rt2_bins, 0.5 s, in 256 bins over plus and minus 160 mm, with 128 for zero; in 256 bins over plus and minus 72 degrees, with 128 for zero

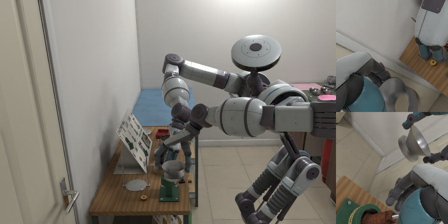R 627 165 983, 31 -11 -94, 30 95 -1, 38, tips 21 29 153, 34 87 155, 9 87 154. L 630 347 1065, 13 29 -95, -91 42 1, 90, tips 22 -3 154, 30 -114 154, 6 -114 154. Base. Camera 791 1395 1683, -13 -93 -33, -99 15 -3

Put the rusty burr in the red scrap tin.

0 128 128 103 128 128 128 173 128 128 128 128 128 128 128 128 128 128 128 128 128 128 128 94 128 128 128 128 128 128 128 128 128 128 128 128
